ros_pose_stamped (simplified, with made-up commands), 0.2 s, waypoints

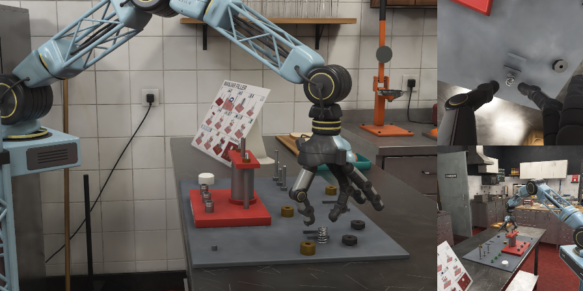R 419 -755 78, 0 0 -100, 96 -29 0, 38, tips 0 -35 176, 30 122 159, 0 26 177, -30 123 158. Base. Camera -505 -1506 465, 63 75 -20, 77 -64 0
pose: {position: {x: 0.4193, y: -0.7553, z: 0.0781}, orientation: {x: 0.802, y: 0.597, z: -0.003, w: 0.001}}
gripper: {position: 0.0376}
thumb: {thumb_x: 0.0000, thumb_y: -0.0347, thumb_z: 0.1756}
index: {index_x: 0.0303, index_y: 0.1219, index_z: 0.1595}
middle: {middle_x: 0.0000, middle_y: 0.0261, middle_z: 0.1773}
ring: {ring_x: -0.0303, ring_y: 0.1229, ring_z: 0.1580}
base: {forward: 0.0000, left: 0.0000, turn_left: 0.000}

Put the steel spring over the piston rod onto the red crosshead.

pose: {position: {x: 0.4199, y: -0.7564, z: 0.0618}, orientation: {x: 0.802, y: 0.597, z: -0.003, w: 0.001}}
gripper: {position: 0.0195}
thumb: {thumb_x: 0.0000, thumb_y: -0.0237, thumb_z: 0.1726}
index: {index_x: 0.0303, index_y: 0.1209, index_z: 0.1604}
middle: {middle_x: 0.0000, middle_y: 0.0111, middle_z: 0.1723}
ring: {ring_x: -0.0303, ring_y: 0.1190, ring_z: 0.1610}
base: {forward: -0.0001, left: 0.0000, turn_left: 0.000}
